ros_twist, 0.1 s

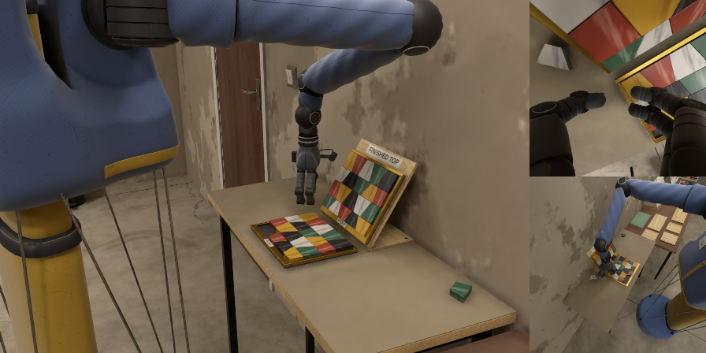R 647 -75 59, 0 0 -100, -81 -58 0, 35, tips 0 -30 159, 15 28 160, -15 28 160. Base. Camera -412 -1162 669, 60 73 -33, 76 -64 -4

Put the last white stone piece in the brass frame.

twist: {linear: {x: 0.152, y: 0.049, z: -0.003}, angular: {x: 0.00, y: 0.00, z: -1.84}}
gripper: {position: 0.035}
thumb: {thumb_x: 0.000, thumb_y: 0.000, thumb_z: 0.000}
index: {index_x: 0.000, index_y: 0.000, index_z: 0.000}
middle: {middle_x: 0.000, middle_y: 0.000, middle_z: 0.000}
cmd_vel: {linear: {x: 0.000, y: 0.000}, angular: {z: 0.00}}
